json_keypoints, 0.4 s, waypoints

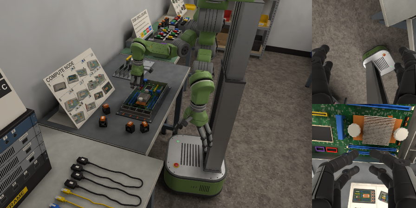R 437 121 96, 5 -2 -100, 10 99 -2, 19, tips 18 -17 147, 18 18 147, -18 18 146, -18 -18 146. L 115 607 179, 0 0 -100, 81 -58 0, 126, tips 18 74 147, 18 -74 147, -18 -74 147, -18 74 147. Base. Camera 197 1362 863, 8 -81 -58, -99 -13 4
{"right": {"points": [431.3, 123.1, 215.5, 435.3, 101.2, 96.0, 439.4, 139.9, 95.3], "thumb": [18.5, -16.8, 146.8], "index": [18.4, 18.2, 146.5], "middle": [-18.4, 17.6, 146.5], "ring": [-18.4, -17.6, 146.5]}, "left": {"points": [114.3, 607.3, 299.3, 174.0, 564.4, 179.6, 55.2, 649.5, 179.0], "thumb": [18.4, 74.0, 146.6], "index": [18.4, -74.1, 146.5], "middle": [-18.4, -74.1, 146.5], "ring": [-18.4, 74.1, 146.5]}, "base": [0.0, 0.0, 0.000]}

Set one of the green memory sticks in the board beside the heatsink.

{"right": {"points": [464.6, 21.5, 214.9, 472.5, 10.1, 95.3, 464.9, 28.6, 94.7], "thumb": [18.5, -8.2, 143.5], "index": [18.4, 5.7, 142.4], "middle": [-18.4, 5.8, 142.8], "ring": [-18.4, -5.8, 142.9]}, "left": {"points": [114.2, 607.6, 299.2, 173.9, 564.7, 179.5, 55.1, 649.8, 178.9]}, "base": [-0.3, -0.1, 0.000]}
